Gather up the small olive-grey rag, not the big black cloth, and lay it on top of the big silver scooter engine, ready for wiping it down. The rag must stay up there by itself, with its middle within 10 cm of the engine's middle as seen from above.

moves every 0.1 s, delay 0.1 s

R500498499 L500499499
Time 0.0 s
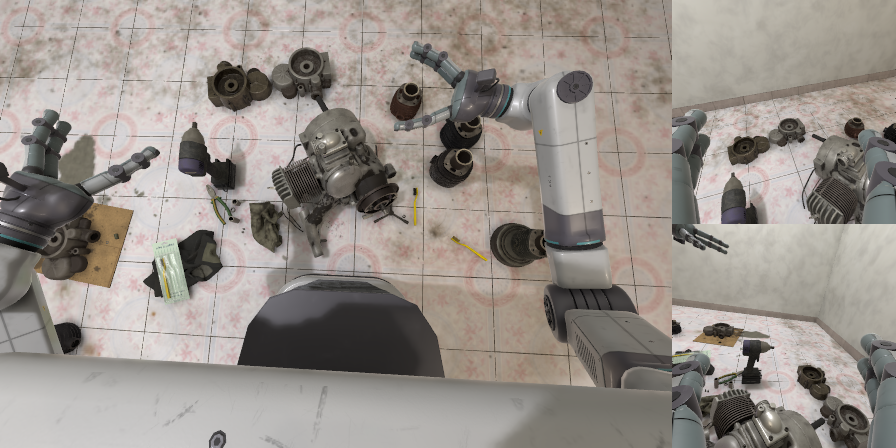C582 R536618334403507523521477595126t500425646i512574647m488574647e607616224 L407593296526529592595512470126t500575645i512426647m488426647e416597153

R500503499e496506501 L500503499
R500512499499500500500e492517501 L500510500499500500500e499508502
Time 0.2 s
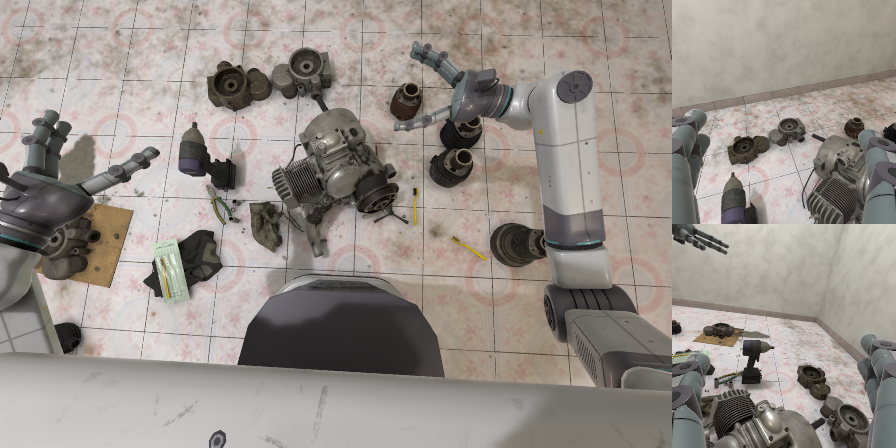C582 R536618334403507523521477595126t500425646i512574647m488574647e606616224 L407593295526529592595512470126t500575645i512426647m488426647e416597153

R500517499e491526501 L500515500e501513503
R500512500500500500500e494525502 L500511500e504515503
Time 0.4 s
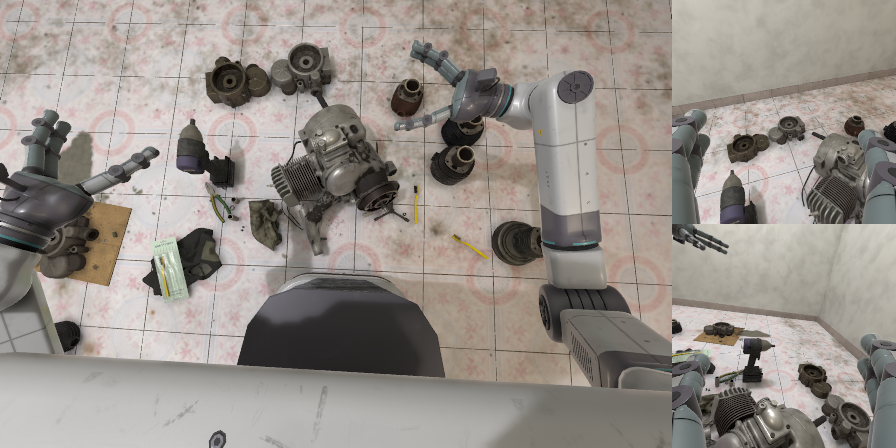C583 R536618331403507523521478595126t500425646i512574647m488574647e604617221 L407592293526531592595511470126t500575645i512426647m488426647e416594150

R500500500501500500500e496515502 L500502499502500500500e505511503
R500493499502500500500 L500496498e502505502
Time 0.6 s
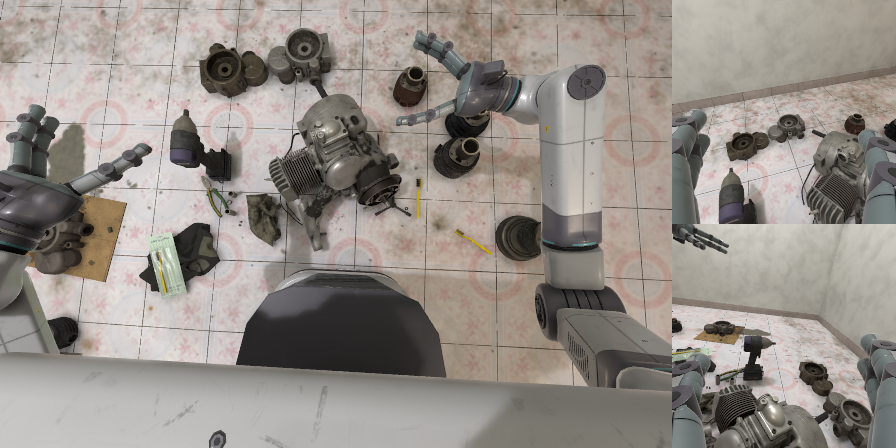C585 R536615328403507523521478595126t500425646i512574647m488574647e603616218 L406589290526530592595512470126t500575645i512426647m488426647e418593148

Le499501502
R500499499
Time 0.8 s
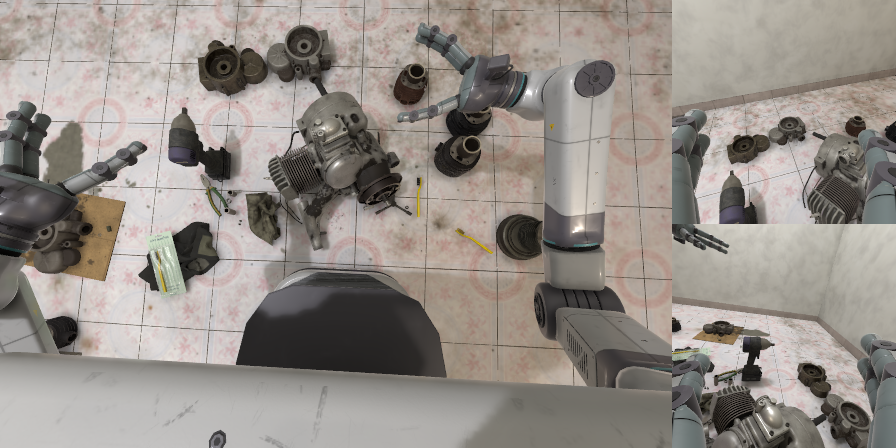C584 R536614328403507523521476595126t500425646i512574647m488574647e603617219 L406589290526529592595512470126t500575645i512426647m488426647e418593148

hold
hold
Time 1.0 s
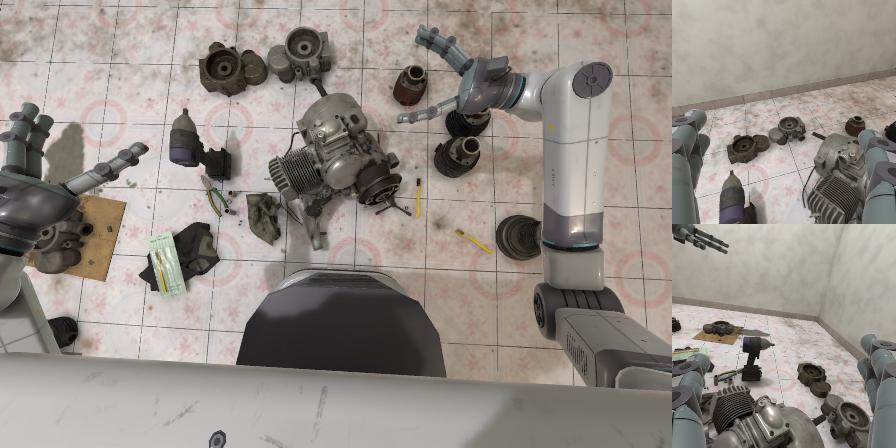C584 R536614329403507523521477595126t500425646i512574647m488574647e603617219 L407589290526529592595512470126t500575645i512426647m488426647e418593149

L501506497499499500500
L503516495497498500500
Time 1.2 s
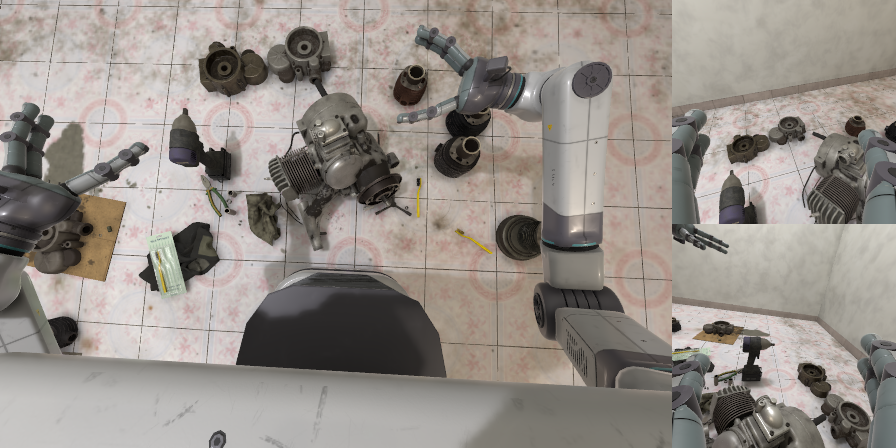C584 R536614329403507523521477595126t500425646i512574647m488574647e603617219 L407590290525530592595512470126t500575645i512426647m488426647e419593148

L504526493496498500500
L505534491495497499500
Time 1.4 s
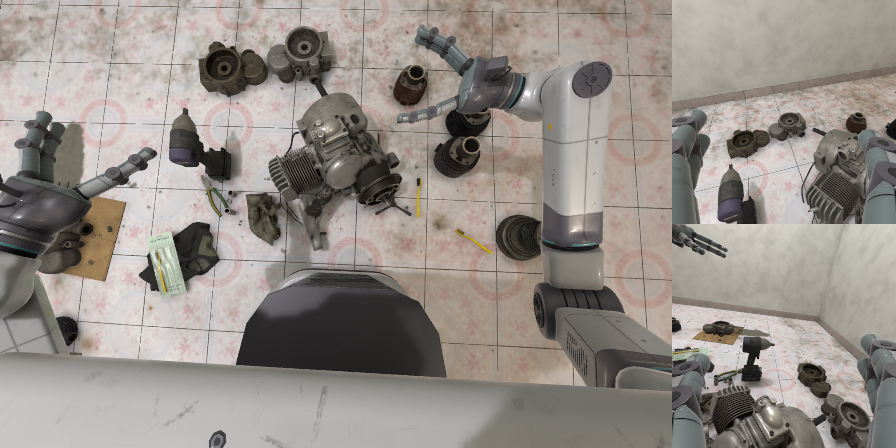C584 R536614329403507523521477595126t500425646i512574647m488574647e603617219 L408596289524532592595511471126t500575645i512426647m488426647e422592147

L506542490494496499500
L507546489493495500500
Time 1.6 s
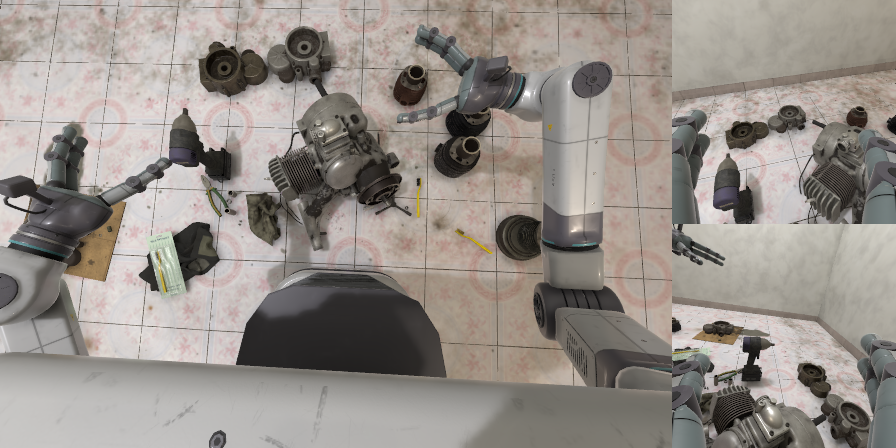C584 R536614329403507523521477595126t500425646i512574647m488574647e603617219 L409605287521536591596509474126t500575645i512426647m488426647e428591145

L508548488493495500500
L508548488493495499500
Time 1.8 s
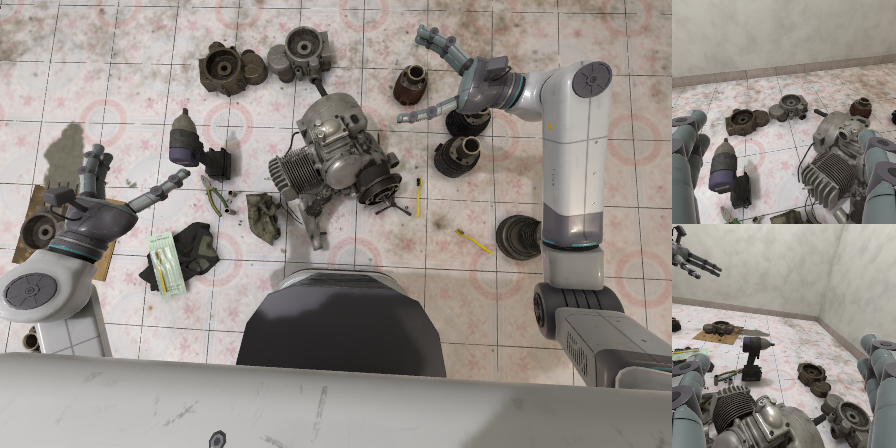C584 R536614329403507523521477595126t500425646i512574647m488574647e603617219 L410616284517541590597508478126t500575645i512426647m488426647e433590143

L507549488492495499500e518501500
L507548488492496499500
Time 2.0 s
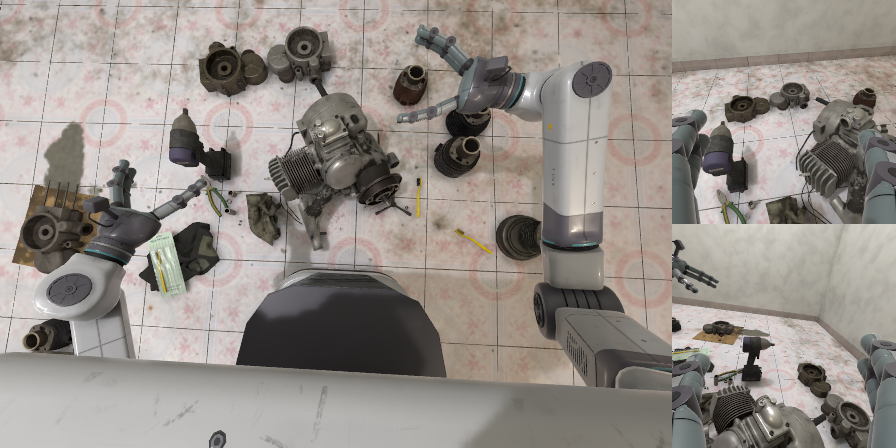C584 R536614329403507523521477595126t500425646i512574647m488574647e603617219 L412627282514546588598506481126t500575645i512426647m488426647e437589143

L508548489493496499500e499498499
L507549489493495500500e493498498
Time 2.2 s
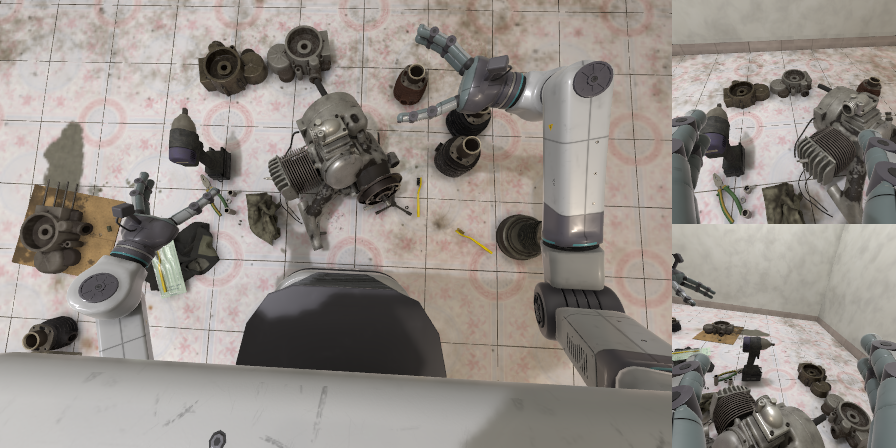C584 R536614329403507523521477595126t500425646i512574647m488574647e603617219 L414638280512550586599504484126t500575645i512426647m488426647e438589143

L507549488493495500500e485499500
L507549488492495499500e474499500
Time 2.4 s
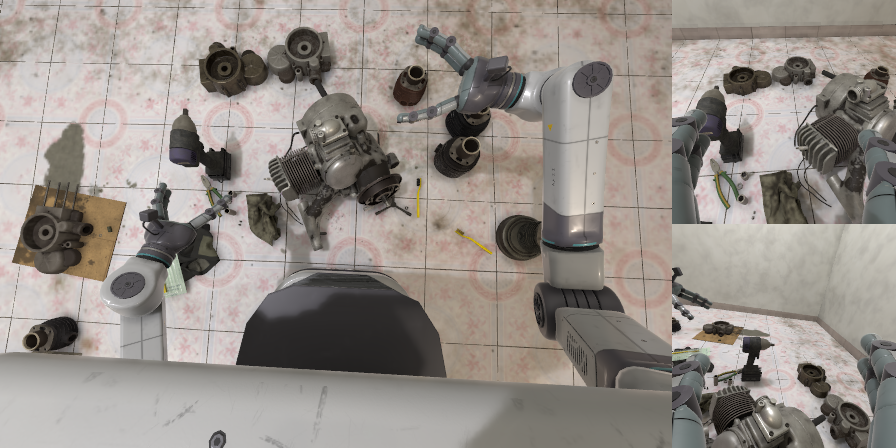C584 R536614329403507523521477595126t500425646i512574647m488574647e603617219 L415649277509554583599503488126t500575645i512426647m488426647e436588142

L507548489492495499500e468501503
L507549489493495499500e474506507
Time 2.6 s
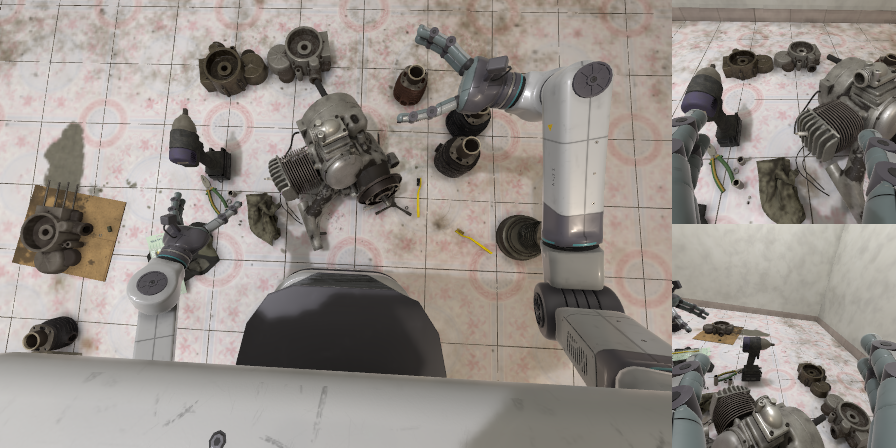C584 R536614329403507523521477595126t500425646i512574647m488574647e603617219 L417660275506559580600502491126t500575645i512426647m488426647e428588143

L506550490493495499500t500499500i500501500m500501500e494514510
L505550490493495500500e515520513
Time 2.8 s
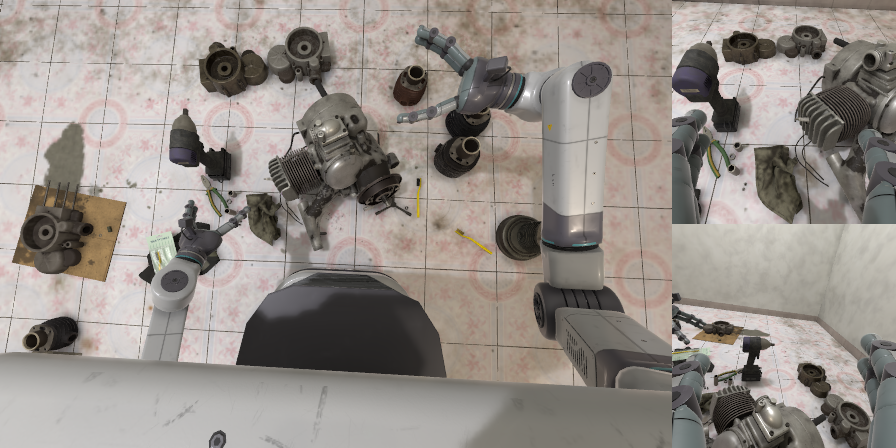C584 R536614329403507523521477595126t500425646i512574647m488574647e603617219 L418671273503563577600501495126t500575646i512426647m488426647e425590145

L505549492493495500500
L505549493492495499500
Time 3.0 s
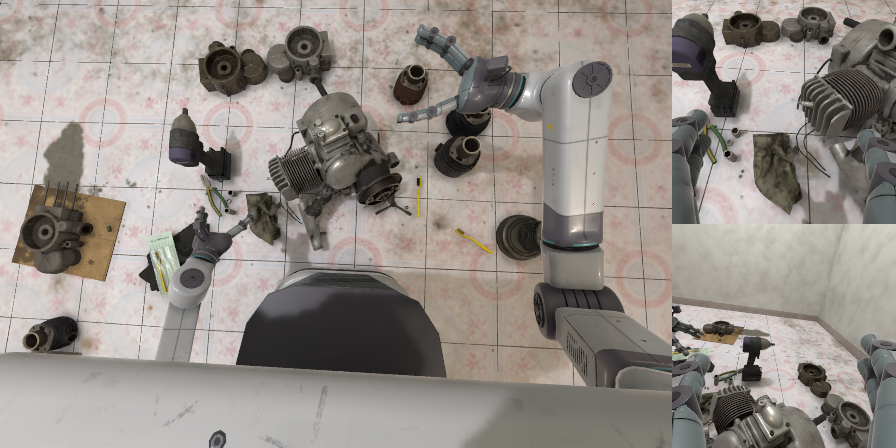C584 R536614329403507523521476595126t500425646i512574647m488574647e603617219 L419683271500567574600501499126t500574646i512427647m488427647e429595148

L505550493492495499500
L504549494493496499500
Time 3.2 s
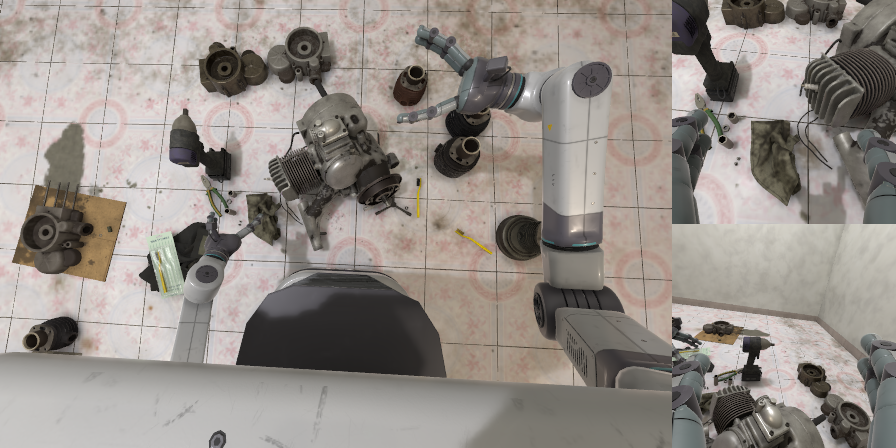C584 R536615329403507523521477595126t500425646i512574647m488574647e603617219 L420694270498571570600500503126t500574645i512427647m488427647e434600151

L503551496493496499500e520524524
L502551497492495500500e523524527
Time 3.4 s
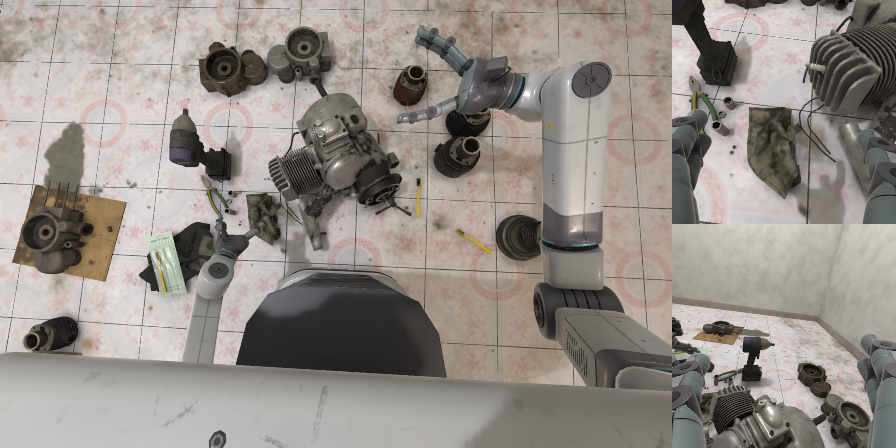C584 R536614329403507523521477595126t500425646i512574647m488574647e603617219 L421705269497575567600500506126t500574645i512427647m488427647e436604156

L503546497493495500500e519521527
L501541498494496499500e512519526
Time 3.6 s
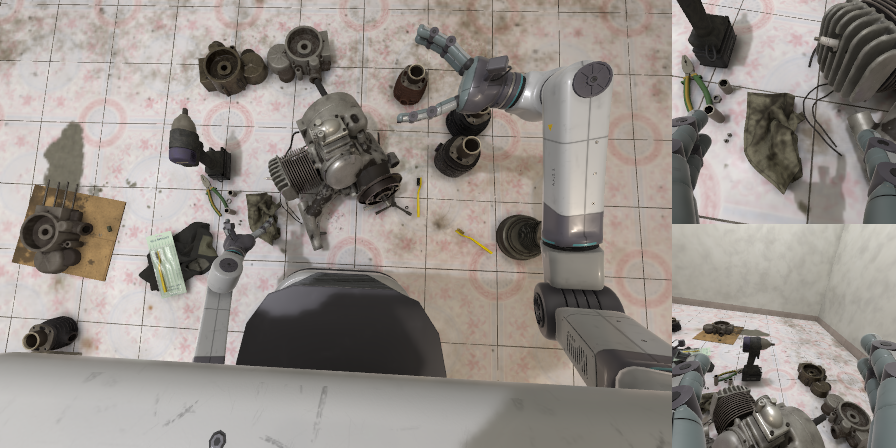C584 R536614329403507523521477595126t500425646i512574647m488574647e603617219 L421716268494578562600500509126t500574645i512427647m488427647e439609162

L500536498495497499500e503516523
L500531500497498500500e492513519
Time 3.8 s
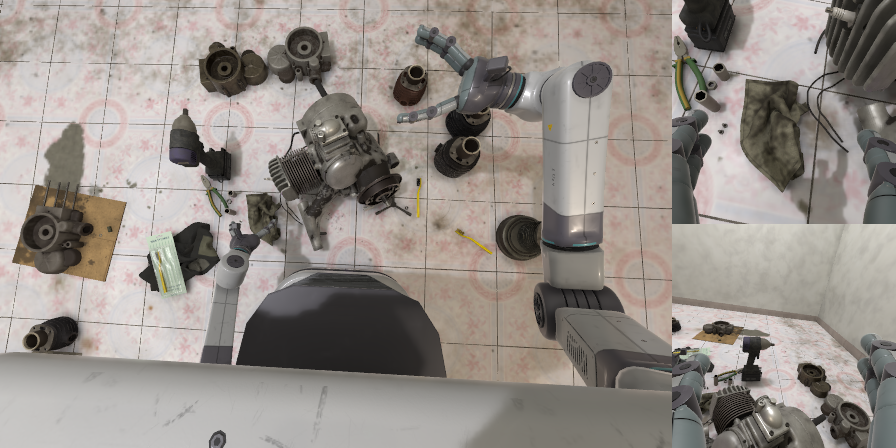C584 R536614329403507523521477595126t500425646i512574647m488574647e603617219 L421724268493580559599499512126t500574645i512427647m488427647e439612166

L500524500e484510516
L499518499e480507512
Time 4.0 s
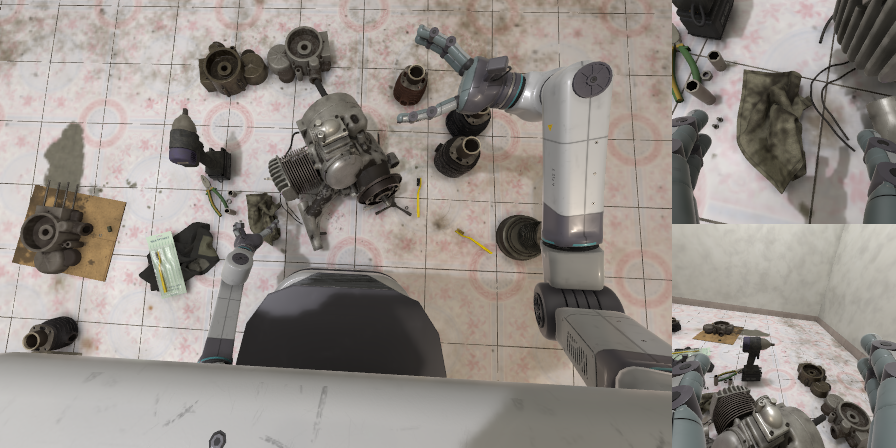C584 R536614329403507523521477595126t500425646i512574647m488574647e603617219 L421730268493581559599500512126t500574645i512427647m488427647e435614169

L499510499e486504508
Le496502504
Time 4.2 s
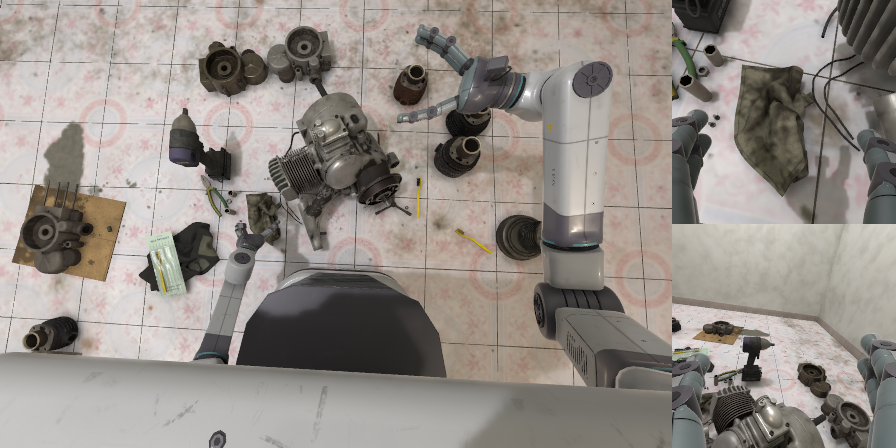C584 R536614328403507523521477595126t500425646i512574647m488574647e603617219 L421732268493581558599500512126t500574645i512427647m488427647e431615171

Le502501502
Le503501502
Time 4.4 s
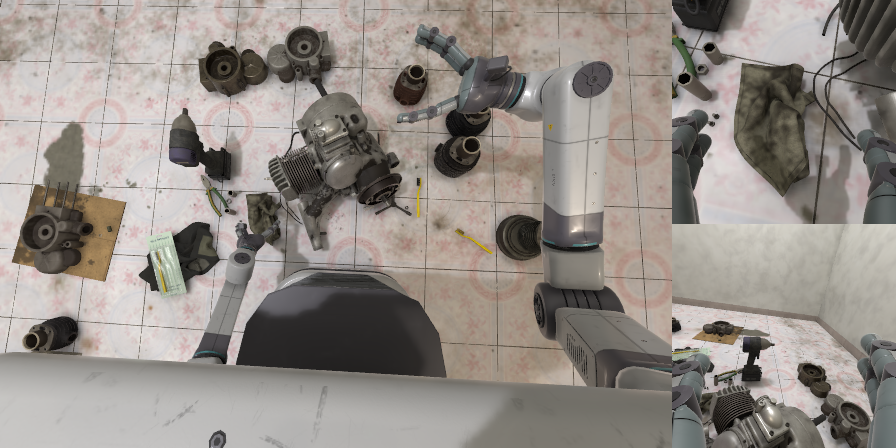C584 R536614329403507523521477595126t500425646i512574647m488574647e603617219 L421733268493581558599500512126t500574645i512427647m488427647e430615171

Le502501502
Le502501501
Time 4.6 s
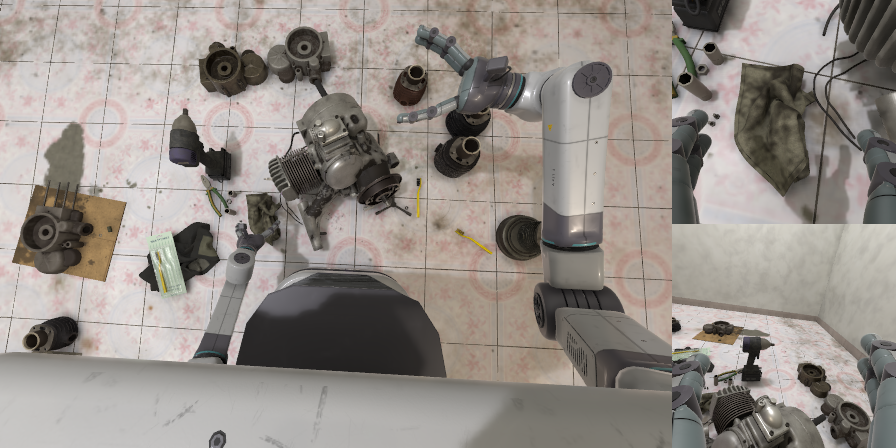C584 R536614329403507523521477595126t500425646i512574647m488574647e603617219 L421733268493581558599500512126t500574645i512427647m488427647e431615171

Le502501501
Le502501501
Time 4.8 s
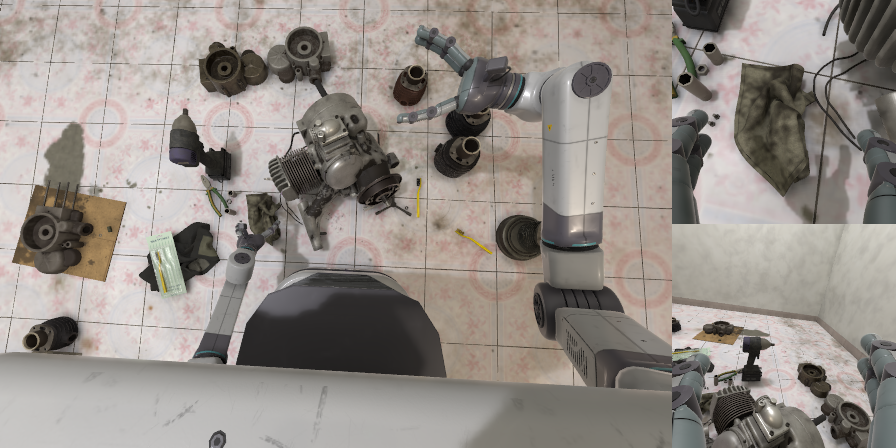C584 R536614329403507523521477595126t500425646i512574647m488574647e603617219 L421733268493581558599500512126t500574645i512427647m488427647e431615171

L500499500e501501502
Le501501502
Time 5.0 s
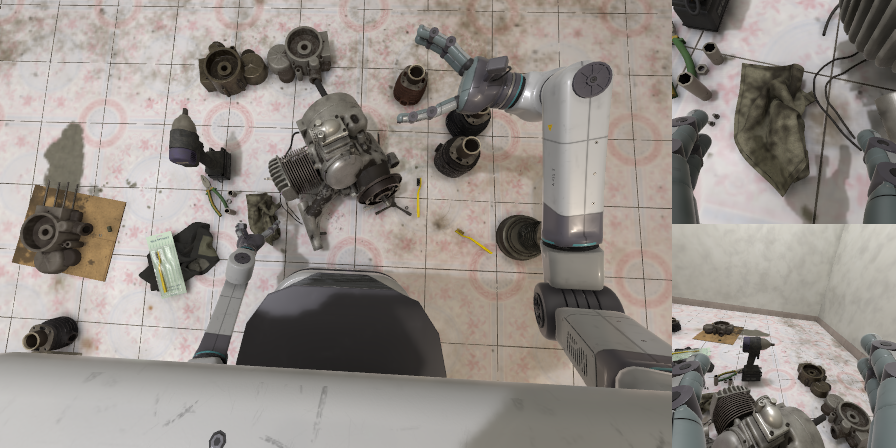C584 R536614329403507523521477595126t500425646i512574647m488574647e603617219 L421733268493581558599500512126t500574645i512427647m488427647e431615171

Le502501502
Le502501501
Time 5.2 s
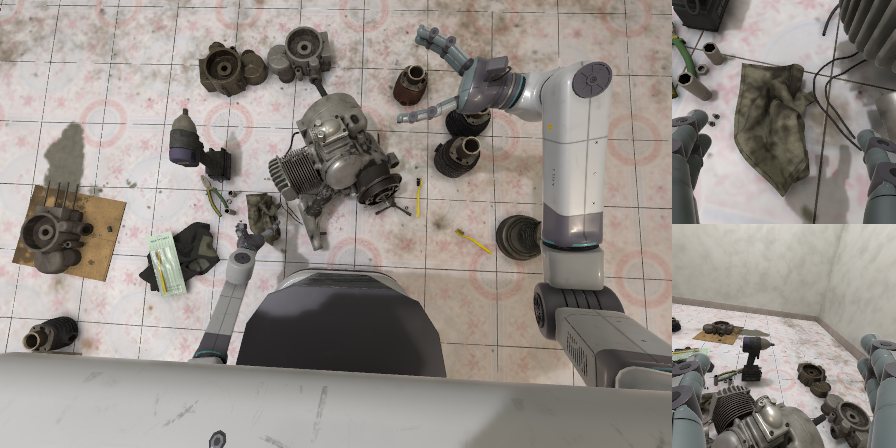C584 R536614329403507523521477595126t500425646i512574647m488574647e603617219 L421733268493581558599500512126t500574645i512427647m488427647e431615171

Le502501501
Le502501501
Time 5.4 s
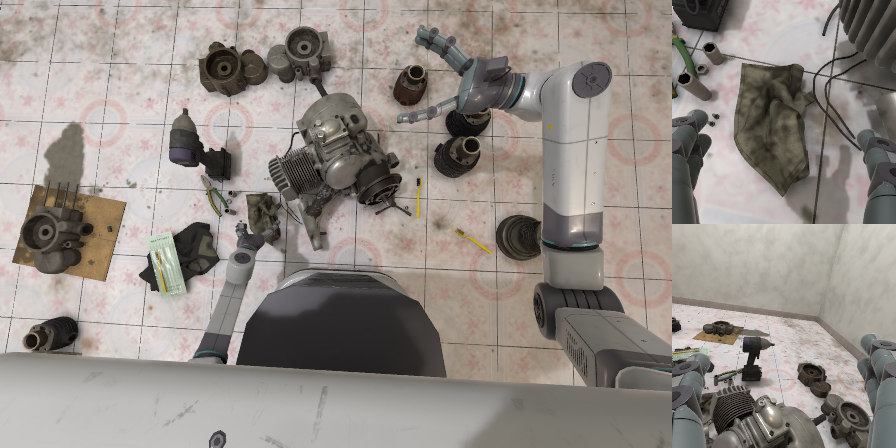C584 R536614328403507523521477595126t500425646i512574647m488574647e603617219 L421733268493581558599500512126t500574645i512427647m488427647e431615171

Le502501501
Le501501502
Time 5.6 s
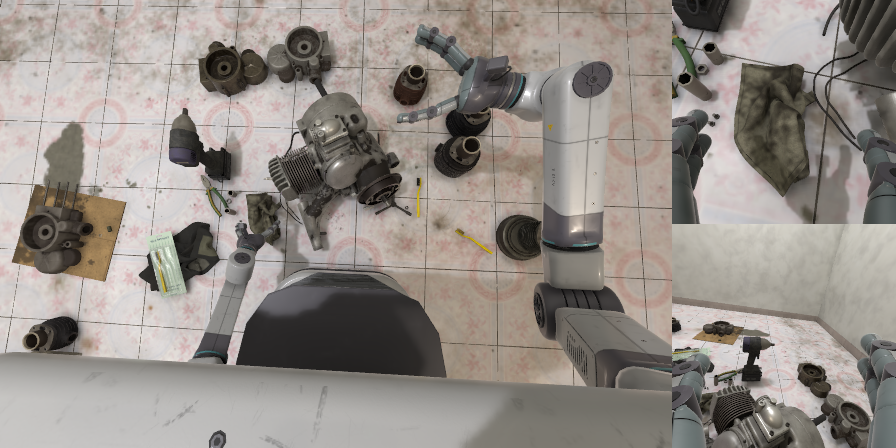C584 R536614328403507523521477595126t500425646i512574647m488574647e603617219 L421733268493581558599500512126t500574645i512427647m488427647e431615171

hold
hold
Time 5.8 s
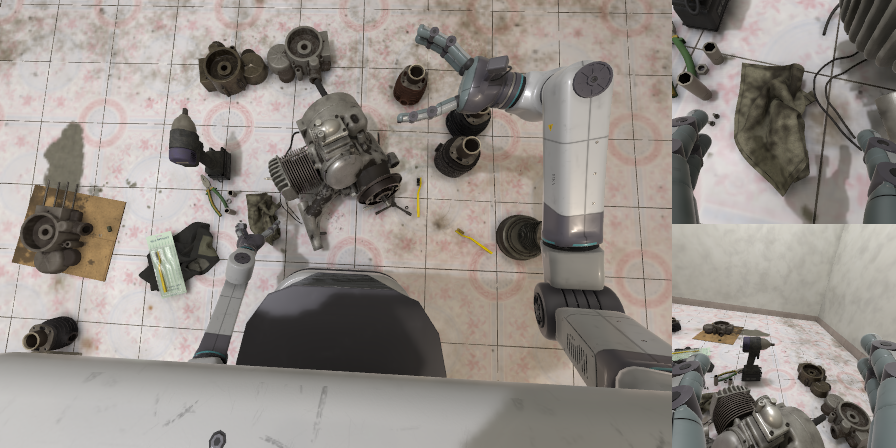C584 R536614329403507523521476595126t500425646i512574647m488574647e603617219 L421733268493581558599500512126t500574645i512427647m488427647e431615171

L500507503
L499516507
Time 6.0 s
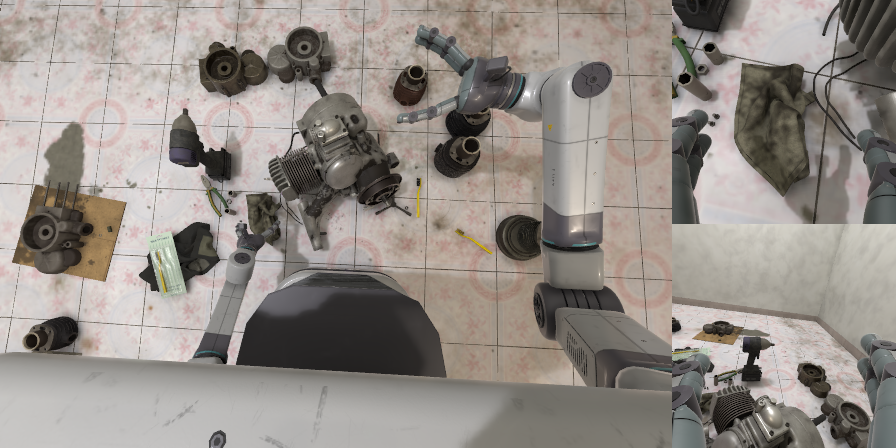C584 R536614329403507523521477595126t500425646i512574647m488574647e603617219 L421734269493581558599500513126t500574645i512427647m488427647e428616173

L498523509
L498529510
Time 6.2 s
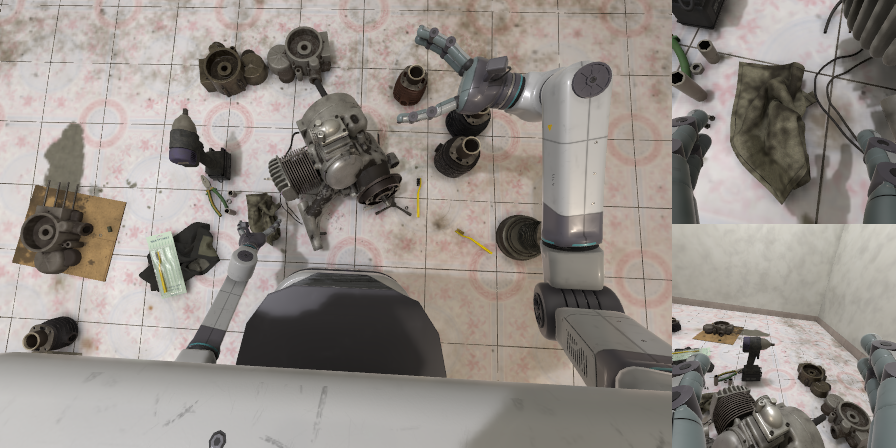C584 R536614329403507523521477595126t500425646i512574647m488574647e603617219 L421739271493581559599500512126t500574645i512427647m488427647e419617179

L497533512499499499500
L496533511
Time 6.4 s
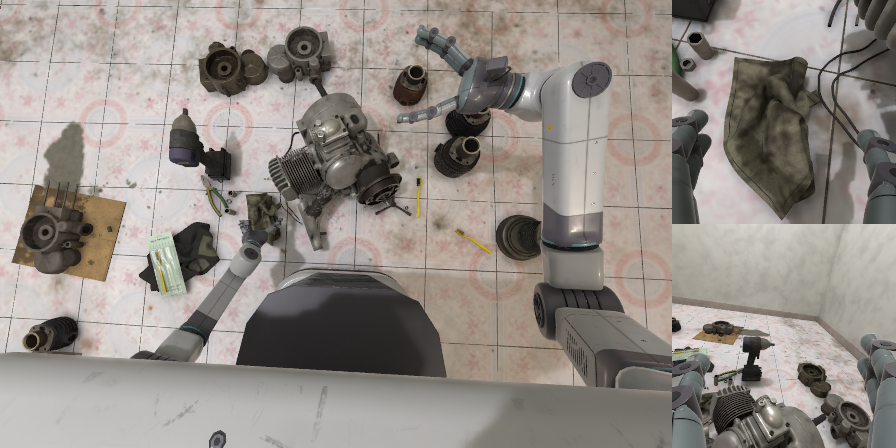C584 R536614329403507523521477595126t500425646i512574647m488574647e603617219 L421746273492581558599500513126t500574645i512427647m488427647e412619190

L497531511499500500500
L497528509
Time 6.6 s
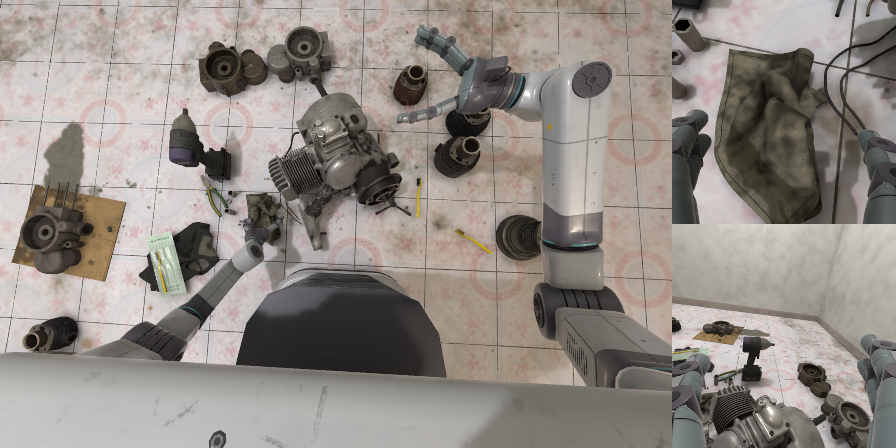C584 R536614329403507523521477595126t500425646i512574647m488574647e603617219 L420754275492581558599500513126t500574645i512427647m488427647e410621202

L499523508
L499518506
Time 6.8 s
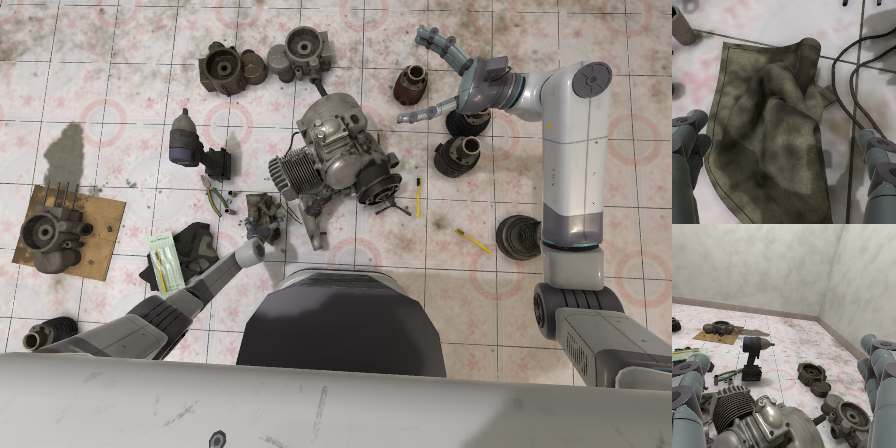C584 R536614328403507523521477595126t500425646i512574647m488574647e603617219 L419759277492581558599500513126t500574645i512427647m488427647e412623213

L500512504
L499507503
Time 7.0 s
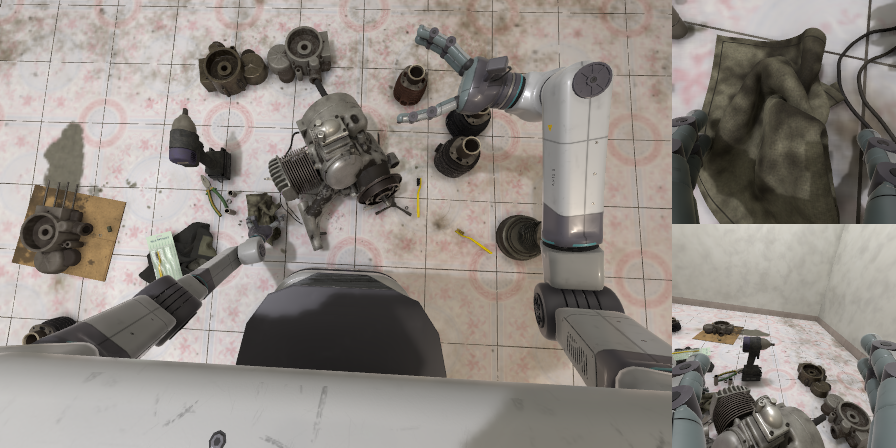C584 R536614328403507523521477595126t500425646i512574647m488574647e603617219 L419762278492581558599500513126t500574645i512427647m488427647e416624221

L500503502500500500500
hold
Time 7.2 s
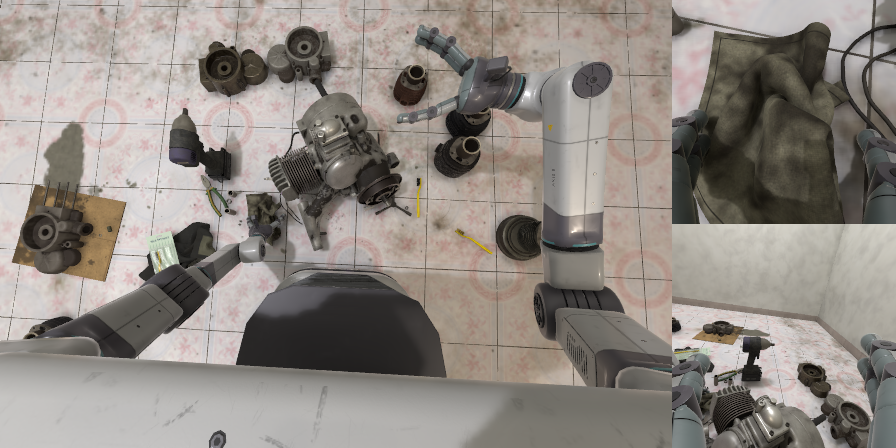C584 R536614328403507523521477595126t500425646i512574647m488574647e603617219 L419763279492581558599500513126t500574645i512427647m488426646e419624224

hold
Lt500497500i500503500m500504501
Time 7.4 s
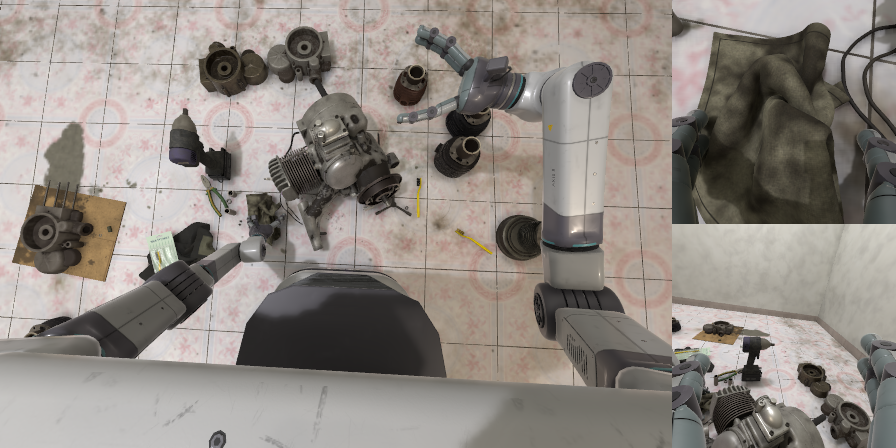C584 R536614328403507523521477595126t500425646i512574647m488574647e603617219 L419763279492581558599500513126t500574645i512427647m488426646e420624225

Lt500492500i500508500m500510501
Lt500488500i500512500m500513501
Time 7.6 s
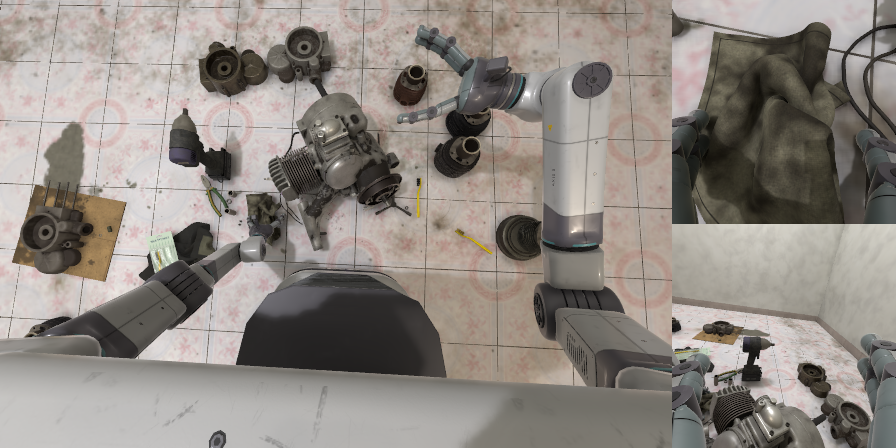C584 R536614328403507523521477595126t500425646i512574647m488574647e603617219 L419763279492581558599501513124t500570646i512431647m488427646e420624225

Lt500489500i500511500m500514501
Lt500492500i500511500m500514501
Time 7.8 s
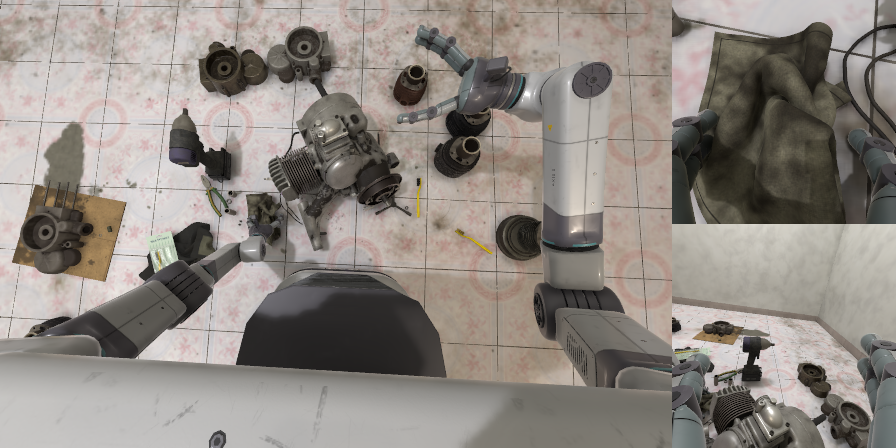C584 R536614328403507523521477595126t500425646i512574647m488574647e603617219 L418763279492581558599501513109t500562646i512439647m488434646e420624225

Lt500495500i500511500m500514501
Lt500495500i500511500m500514501
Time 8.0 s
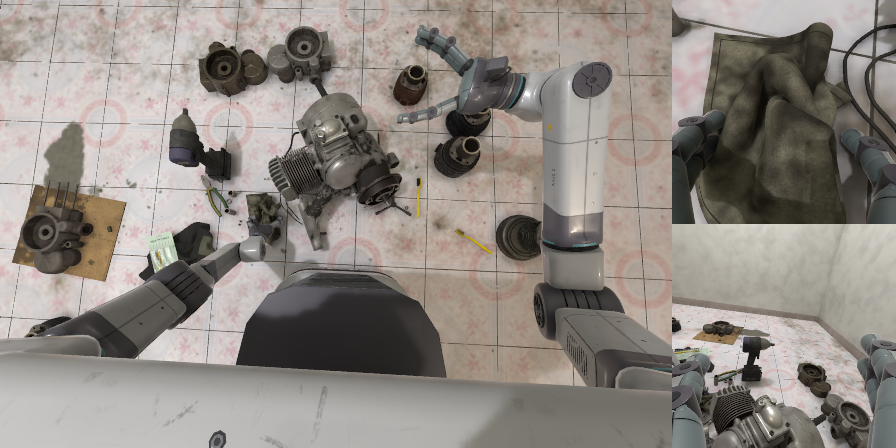C584 R536614328403507523521477595126t500425646i512574647m488574647e603617219 L418763279492581558599501513099t500558646i512445647m488439646e420624225

Lt500495500i500511500m500514501
Lt500494500i500504500m500514501
